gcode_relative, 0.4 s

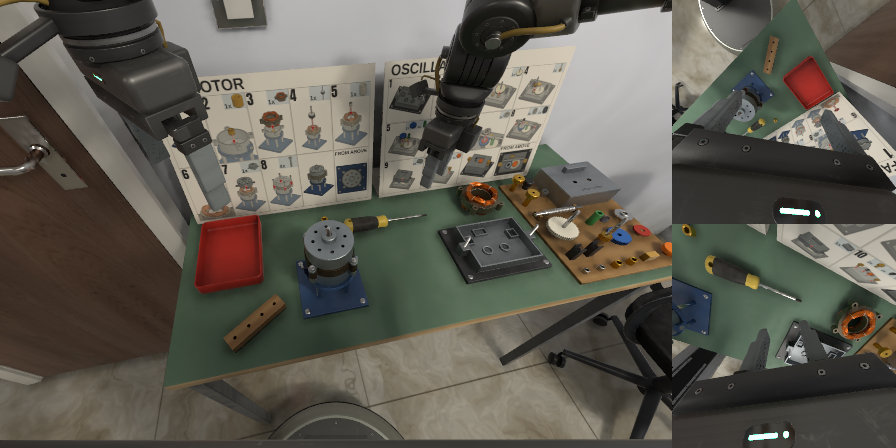R 552 -190 151, -1 2 -100, 74 -67 -2, 42. L 369 166 309, 0 0 -100, 64 77 0, 110. Base. Head 0 50. Camera 127 0 509, 64 0 -77, 0 -100 0

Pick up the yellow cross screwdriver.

T1 G91 G1 X-5.7 Y79.5 Z-35.6 A1.0 B-1.6 C36.5 S42.4
